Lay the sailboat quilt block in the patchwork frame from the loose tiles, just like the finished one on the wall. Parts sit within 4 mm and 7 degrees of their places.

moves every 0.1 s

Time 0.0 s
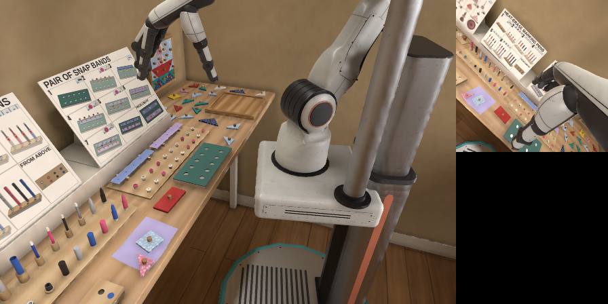C532 R468558421504600501401503516136t521485675i530648677m506649678r482650673l460647646e599512462

hold
R500500501i499500500m500498500
Ri497500500m500473498r500485502l500497502
Ri494500500m501437479r501441491l502469509
Ri493500499m502424446r502417458l509424494
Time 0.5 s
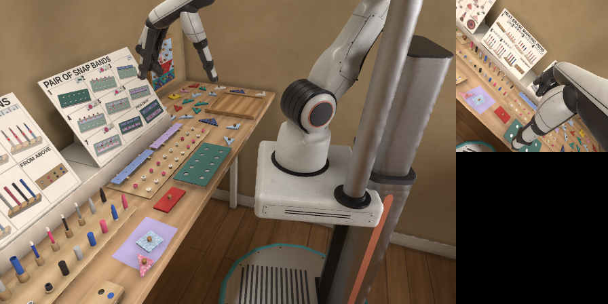C532 R468558421504600501401503516117t521484675i525648677m506598665r483605669l462624654e599512462

Rm503447440r503432425l510415454
Rm502479459r502471436l506448436
Rm501496485r501495468l501487452
Rm500499491l500501483
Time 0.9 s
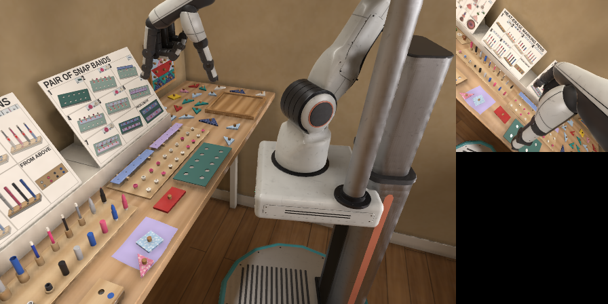C532 R468558421504600501401503516097t521484675i522643678m509562612r485557596l469554590e599512462

Rm500500493r501500497l501500495
R500503500l501500497
R500510500e500509500
R500517501l501501498e500518500
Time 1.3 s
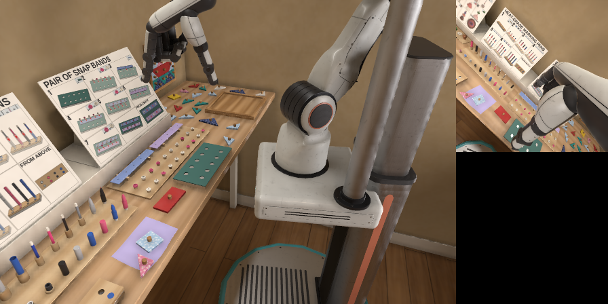C532 R468562421504600501401503516097t521484675i522643678m509562605r486557594l470554587e599514462

R500521501l501501498e500522500
R499519500e500521500
R500515500e499517500
R500506501l500500499e500509500
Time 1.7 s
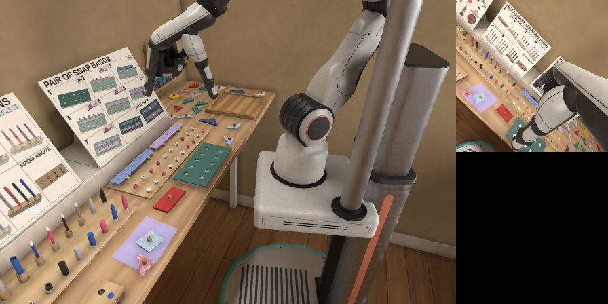C532 R468569421504600501401503516097t521484675i522643678m509562605r486557594l470555585e599523462

hold
hold
hold
hold
R495501503500501500500t500503501i500499500
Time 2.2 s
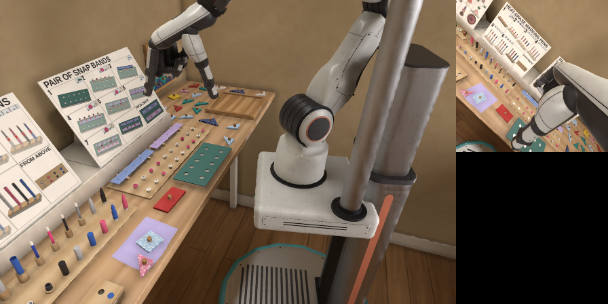C532 R468569421504600501401503516097t521484675i522643678m509562605r486557594l470555585e599523462

R489501507499503500500t500508501i500493500
R481501515498505500500t500511501i500492499
R474500524498507501500t500512500i500492499
R471499538497510502500t499512500i499491499
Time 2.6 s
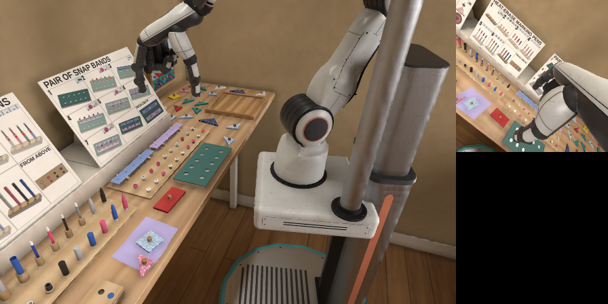C532 R458569429503600498403504524077t522498677i522632678m509562605r486557594l470555585e595520454

R473499551497512502500t500513500i500488500
R478500560497513502500t500513500i500487500
R484503562497514503500t500512500i500487499
R490505563497514504500t500511500i500487492
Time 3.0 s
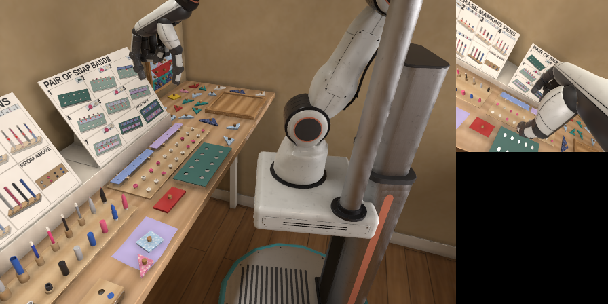C532 R449569451501600491408504540055t521513677i522617678m509562605r486557594l470555585e589516440

R494507562498513503500t500510497i500488485
R496509564499514503500t500509491i502489481
R497511565499514503500t501510482i502490487
R501514564499514503500t501506486i502490494
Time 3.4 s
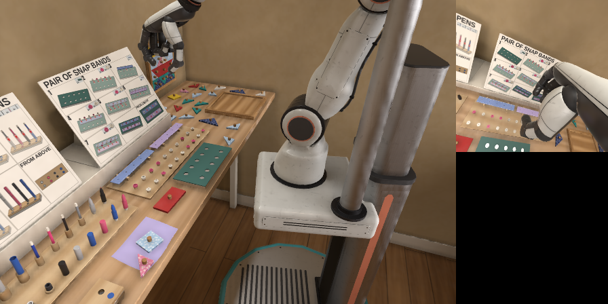C532 R446573482494599486419504559030t523528663i524598657m509562605r486557594l470555585e580514432

R503517563499514503500t500504490i501490499
R502518560499514503500t501507494i501489500
R501519560499513503500t502511496i501495500
R501519559499513504500t502510498i501495500
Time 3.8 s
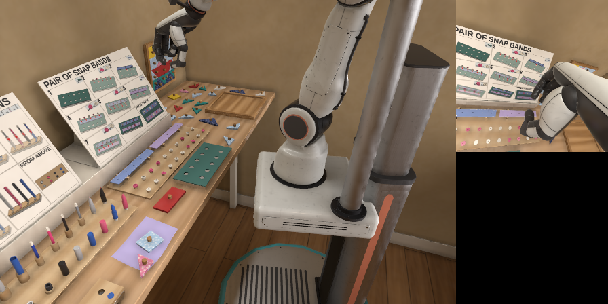C532 R446581509487598483432503573016t524538655i525588657m509562605r486557594l470555584e567511433

R503520560500514504500t501507499
R503520559500514504500t500508500
R503521561500514504500t500500499i500497499
R504520561500514504500t500505497i501491496m500500497r499501497l500501497
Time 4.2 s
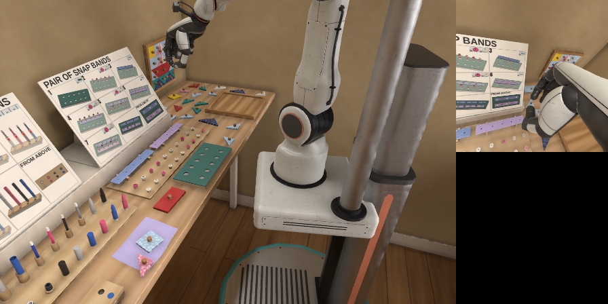C532 R447589536479596484447503585008t524544654i526584656m509562605r486557594l470555584e555509442

R505519560500514503500t500501500i499500500m500500501r499500500l500501500
R502519559500514504500t500504500i500499500m500500501
R499519559501514504500t500502502i499505502l500499502
R499519560501514504500t500501501r500500501
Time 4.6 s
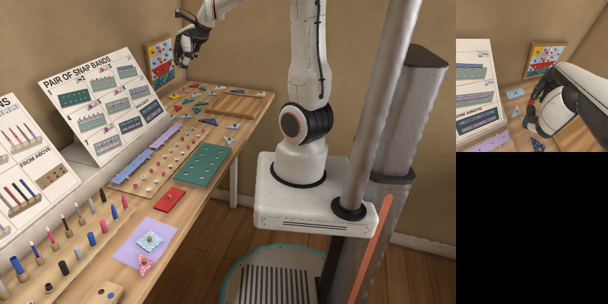C532 R447596560472595486462503592003t524548654i526583656m509562605r485557594l469556584e545510457

R499518559501514504500
R500516559501514504500l501500500
R499514560502514504500
R498512561502514505500
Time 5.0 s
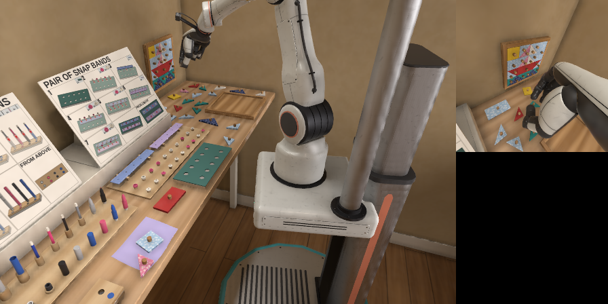C532 R446604590464593492483502599005t524548655i525586657m509562605r486557594l470555585e536515474

R497511561502514505500
R494510559502514504500
R491509556502514504500
R490506549503512504500
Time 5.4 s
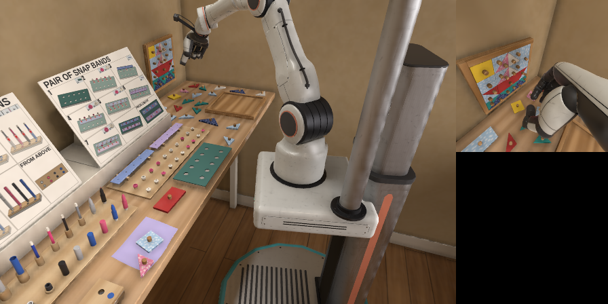C532 R443609617457590499502502600005t524548655i525586657m509562605r486557594l470555585e528526491

R492503541503510503500
R494500528503507502500
R495499517503505502500
R497498507
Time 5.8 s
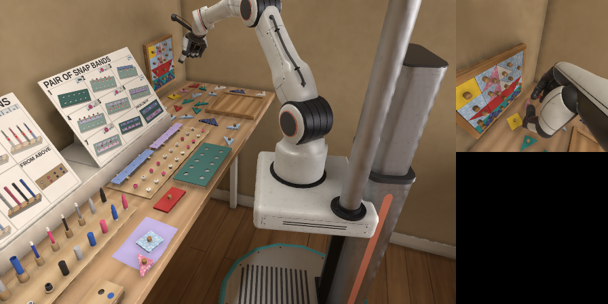C532 R441609629455589504510500599005t524548655i525586657m509562605r486557594l470555585e524534499

hold
hold
hold
hold
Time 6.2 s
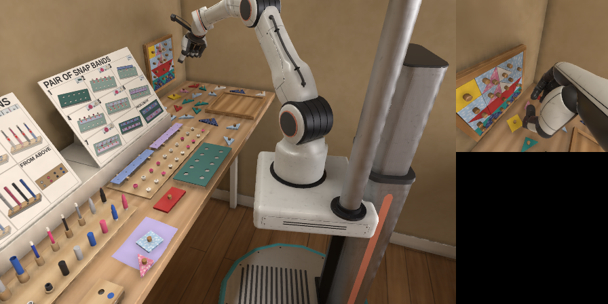C532 R441609629455589505511499599005t524548655i525586657m509562605r486557594l470555585e523534499

hold
R500498498
R500497498
R501497498
hold
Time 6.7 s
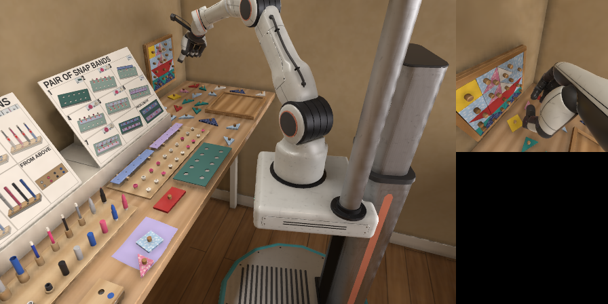C532 R441609629455589506511499599005t524548655i525586657m509562605r486557594l470555585e523534499

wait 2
R501500499
R500505499e500507501
R500513499e500515501
R501520498e500520501
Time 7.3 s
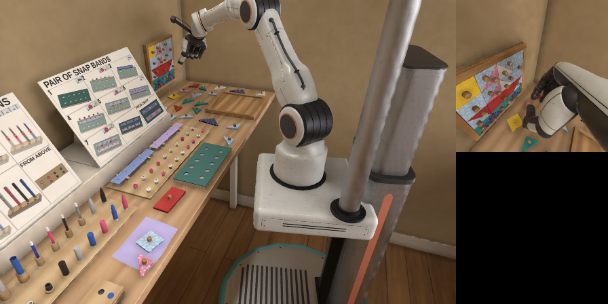C532 R441612629455589506511499599005t524548655i525586657m509562605r486557594l470555585e523537499

R501523499e500522501
R501524499e499523501
R501523499e499523501
R501521498e500522501
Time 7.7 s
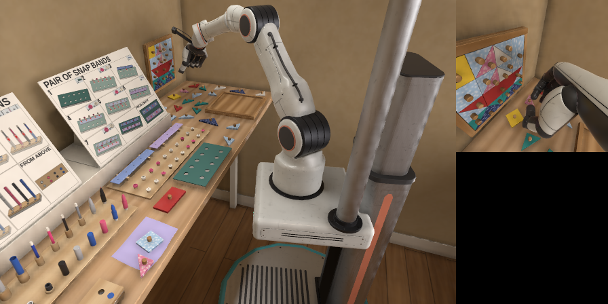C532 R441623629455589506511499599005t524548655i525586657m509562605r486557594l470555585e523547500

R501519499e500522500
R500519499e500522501
R500520499e500522501
R500521499e500522501
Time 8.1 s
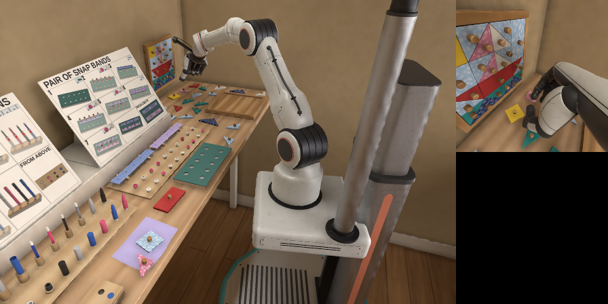C532 R441632629455589506511499599005t524548655i525586657m509562605r486557594l470555585e523556500

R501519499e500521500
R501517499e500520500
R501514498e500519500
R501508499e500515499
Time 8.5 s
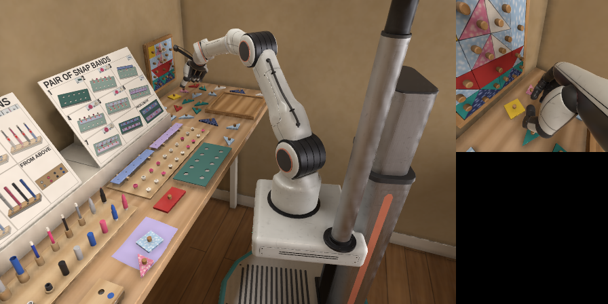C532 R441640629455589506511499599005t524548655i525586657m509562605r486557594l470555585e523565499

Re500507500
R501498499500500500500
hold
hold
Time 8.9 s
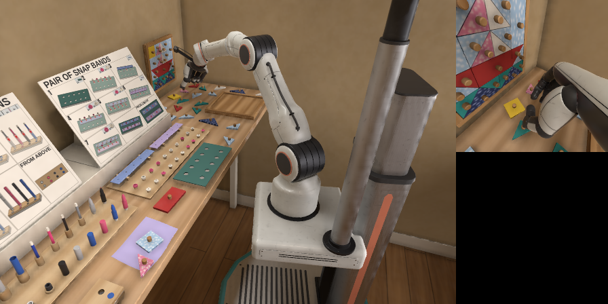C532 R441641629455589506511499599005t524548655i525586657m509562605r486557594l470555585e523567499

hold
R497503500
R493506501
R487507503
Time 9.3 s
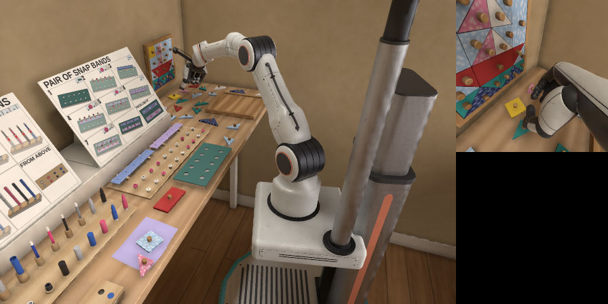C532 R440642629455589505511500599005t524548655i525586657m509562605r486557594l470555585e522568500

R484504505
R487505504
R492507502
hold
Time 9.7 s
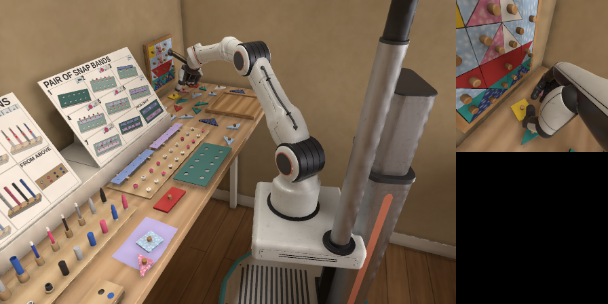C532 R434646631455589505511500599005t524548655i525586657m509562605r486557594l470555585e519573503

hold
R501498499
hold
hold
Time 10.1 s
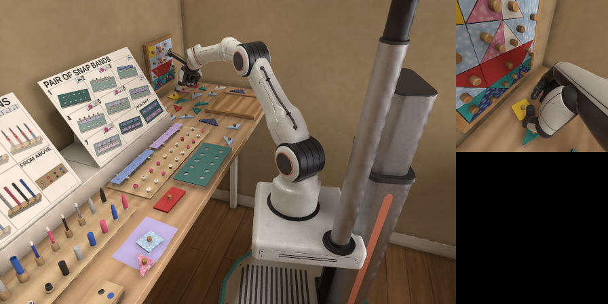C532 R433646632455589505511499599005t524548655i525586657m509562605r486557594l470555585e519573503

hold
R496501500
R491505500
R487508501
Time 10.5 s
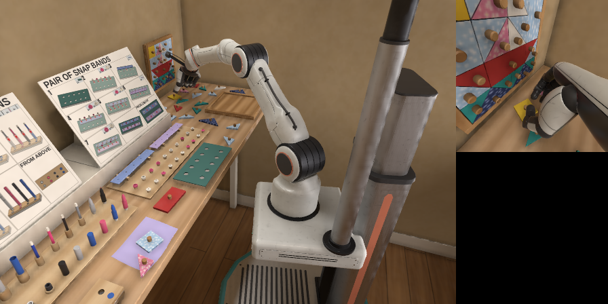C532 R431648632455589505511500599005t524548655i525586657m509562605r486557594l470555585e518574504

R488509501
R491510501500500501500
R495511500
R499508499
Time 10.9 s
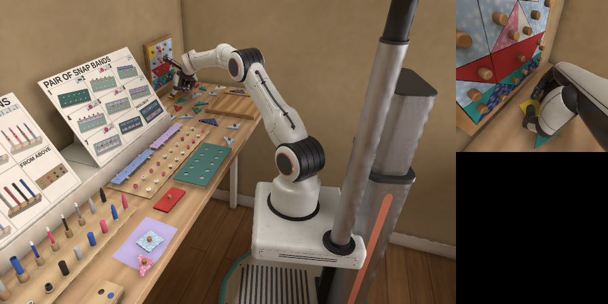C532 R427652633455589505511500599005t524548655i525586657m509562605r486557594l470555585e515578506

R501504498
R501501499
hold
hold
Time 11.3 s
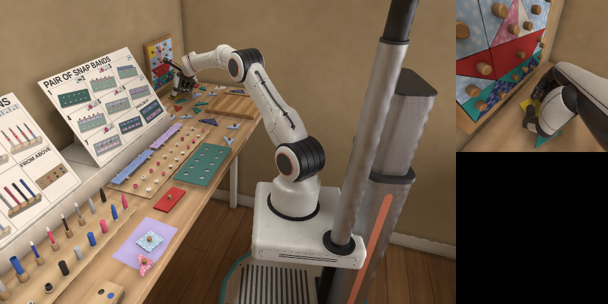C532 R427654633454589505511500599005t524548655i525586657m509562605r486557594l470555585e515579506

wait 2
R501501499
R501503499
R501505499
R501504500
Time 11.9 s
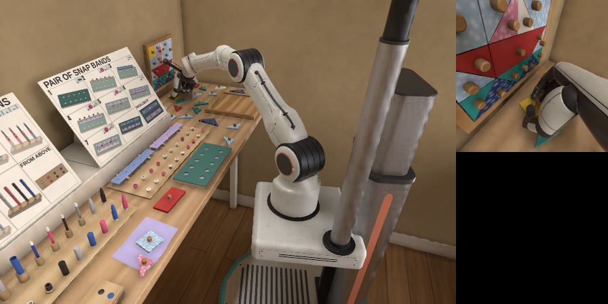C532 R427655633454589505511500599005t524548655i525586657m509562605r486557594l470555585e515579506

R501503500
R501498499
Rt499500500
hold
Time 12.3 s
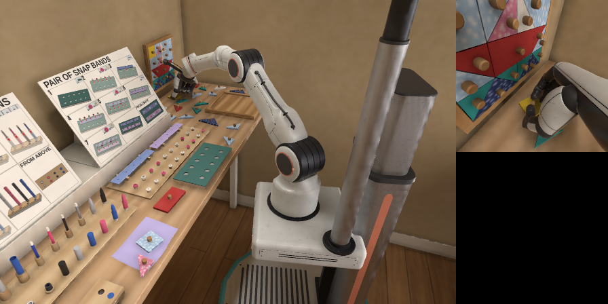C532 R427656633454589505511500599005t524548655i525586657m509562605r486557594l470555585e515579506

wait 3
R500499499t500503500i500497500
Rt500505500i500495500
hold
Rt500503500i501495500
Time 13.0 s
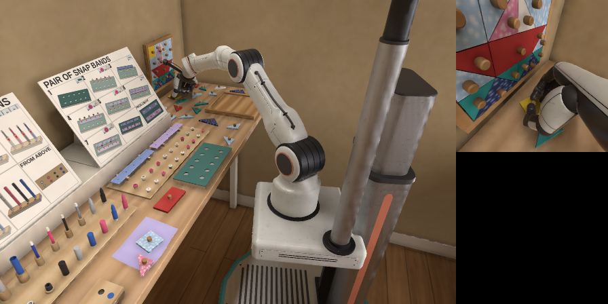C532 R427656633454589505511500599000t524552655i526582657m509562605r486557594l470555585e515579507

Rt500498500i500499499
Rt500500499i500498498m500500498r500500497l500500498
Rm500500496r500500496l501501497
Rt500502499m500500496r500500496l501500496
Ri500498500m500500496r500501497l501501497
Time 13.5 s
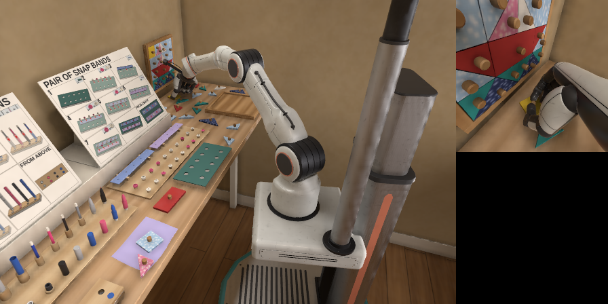C532 R427656633454589505511500599000t524551654i526581656m509562601r486557590l470556581e515579507

R500493499r500501497l500501498
R501486499
R503477497m500500499l500500499
R506474494500499500500
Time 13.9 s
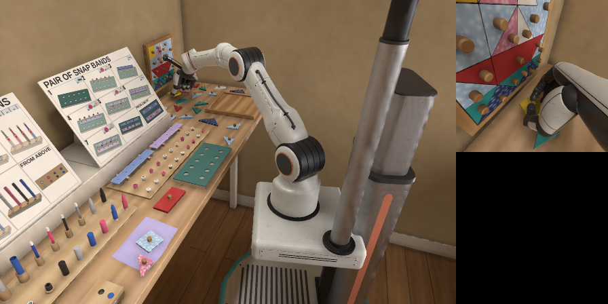C532 R427650632454589505511500599000t524551654i526581657m509562599r486558588l469557579e515578505

R514475489500497500500
R523480484500495499500
R533487477500493500500
R539494472500492500500
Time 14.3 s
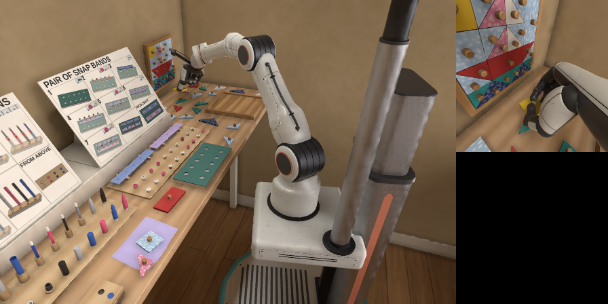C532 R438643624454589502503499600000t524551654i526581657m509562599r486558588l469557579e522567499

R544498470499491500500
R546499469499491500500
R546499470499491500500
R545500469499490500500
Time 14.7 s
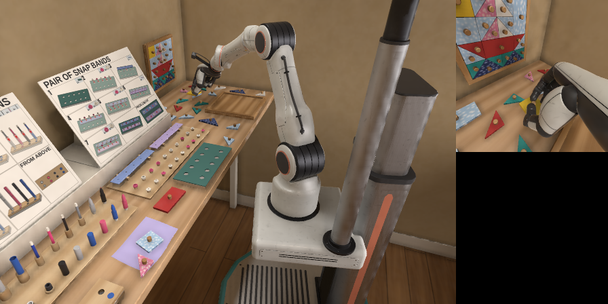C532 R457642610454589497490498599000t524551654i526581657m509562599r486558588l469557579e534555488

R544500468498490500500
R544500467498490499500
R540500469499491499500
R535502473499492500500
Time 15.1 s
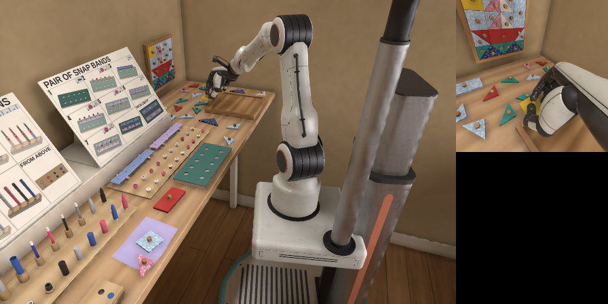C532 R474642596455589492478498597000t524551654i526581657m509562599r486558588l469557579e544548478

R525506480498494500500
R518511486498495499500
R510514492
R504512497
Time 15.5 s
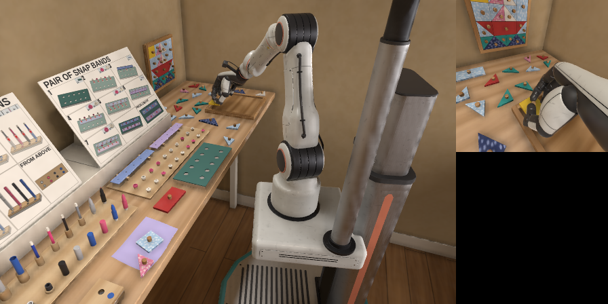C532 R481647591456589488472499596000t524551654i526581657m509562599r486558588l469557579e547547476

R501508499
hold
R500500499
hold
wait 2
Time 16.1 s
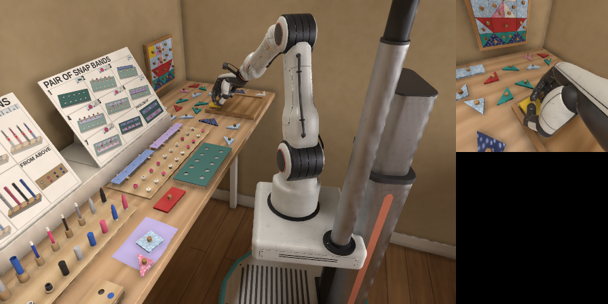C532 R481649591457589488472500596000t524551654i526581657m509562599r486558588l469557579e546548477

R503499498500503500500
R505500497500505501500
R504502497501504501500
R502504499
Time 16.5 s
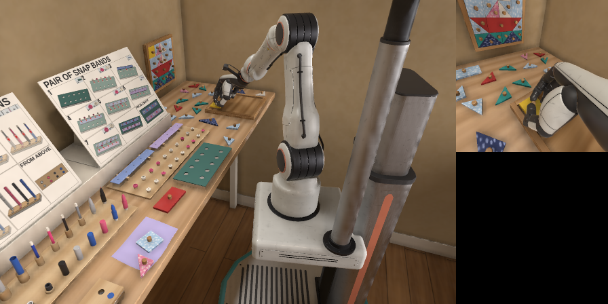C532 R482650591455589490477499597000t524551654i526581657m509562599r486558588l469557579e547547476

R500506500
R499506499
R497504498
R494502497
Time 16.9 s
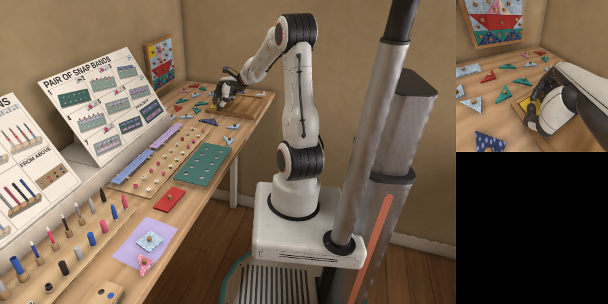C532 R482652591455589490477499597000t524551654i526581657m509562599r486558588l469557579e546547477

R496502497
R499502498
hold
hold
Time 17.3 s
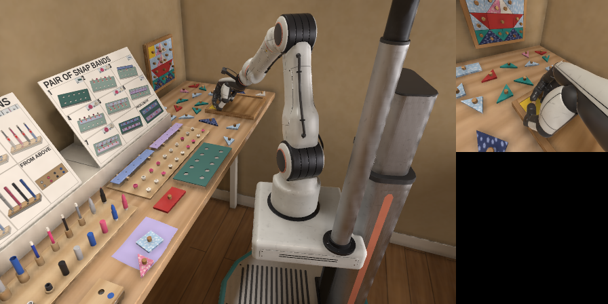C532 R481653590455589490477499597000t524551654i526581657m509562599r486558588l469557579e546548477

hold
hold
hold
R499500499
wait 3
Ri500499500
Rt500500499i500499500
Rt500499500i500501500
Rt500498500i500502500
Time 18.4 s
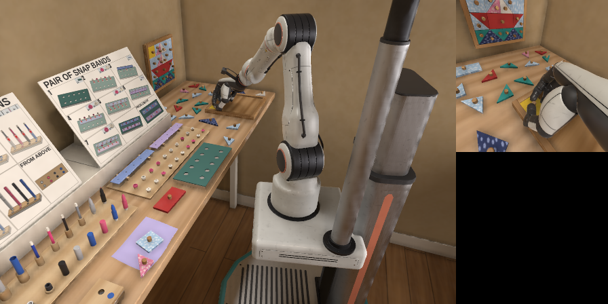C532 R481653590455589490477499597000t524551654i526581657m509562599r486558588l469557579e546548477

Rt500497500i500503499
hold
Ri499503500m500500503r500500502l500499502
Rt500500501r500500503l500500502
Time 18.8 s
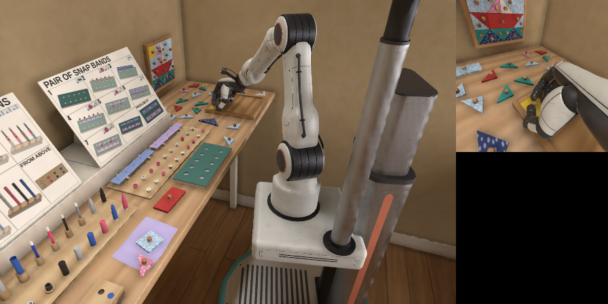C532 R481653590455589490477499597004t524548654i525585656m509562600r486558589l469556580e546548477

R500496499m500500503l501499503
R501490499m500500503r500500503l501500502
R500484495500500499500m500500503r500500503l501500502
R497481488501500497500m500500503l500500502
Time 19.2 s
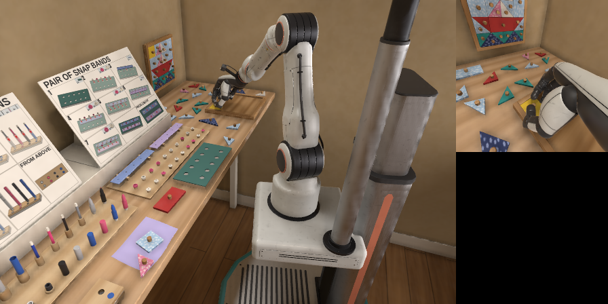C532 R481648589456589490477499597004t524548655i525586657m509561604r486557593l470556583e546547475

R492483477501500495500
R488489465501500492500
R486494459502499491500t500499500
R487497458503499492500
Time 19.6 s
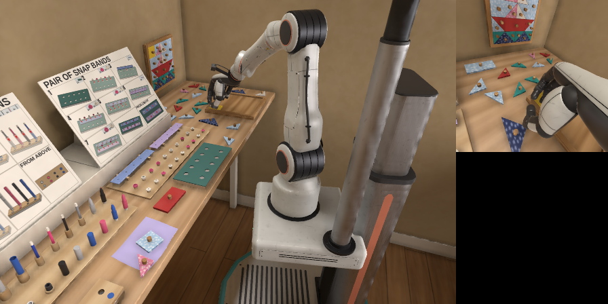C532 R476645574466594493477499597004t524548655i525586657m509561605r486558593l469556584e547543461

R489500460502499492500
R490500462501499493500
R489500462500499493500
R490499463500499493500
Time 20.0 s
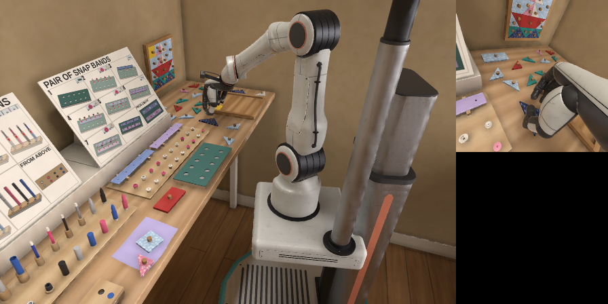C532 R472646558475597496477498597005t524548655i525586657m509561605r486558593l469556584e551541448

R490499464501499493500
R489500461501499493500
R487501458501499493500
R486501456501499493500
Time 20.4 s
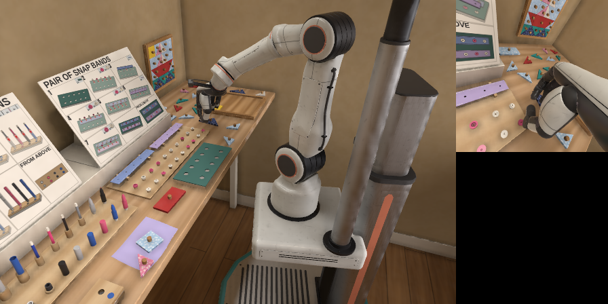C532 R468646541485599499476498597005t524548655i525586657m509561605r486558593l469556584e557541440

R485500450501499493500
R485500442500498493500
R485501436500498492500
R486502436500498492500
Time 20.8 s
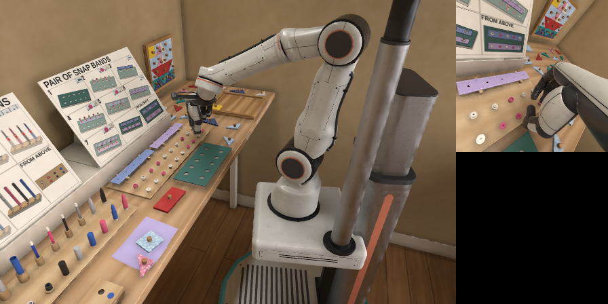C532 R462646516496600502475497597005t524548655i525586657m509561605r486558593l469556584e566543436

R486502434500498493500
R487502434499498494500
R489502433499499494500
R490502434498499494500
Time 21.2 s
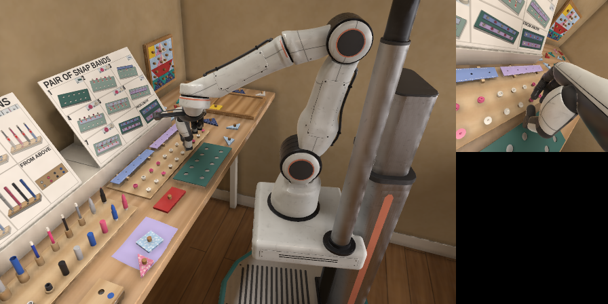C532 R457646488503600506474495596005t524548655i525586657m509561605r486558593l469556584e570543442

R489501433498498495500
R489501433498498496500
R491502433497498496500
R492502432
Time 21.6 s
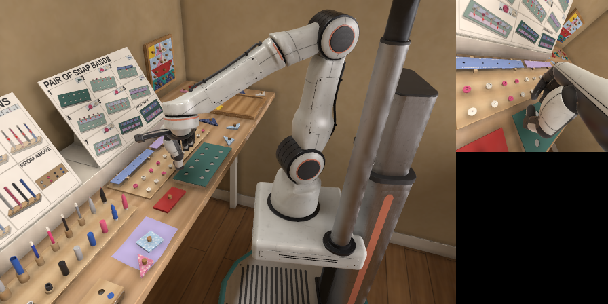C532 R452646460507600507471495596005t524548655i525586657m509561605r486558593l469556584e562542446

R493501432497498498500
R494501433497498498500
R495501434496498499500
R494502432496498500500
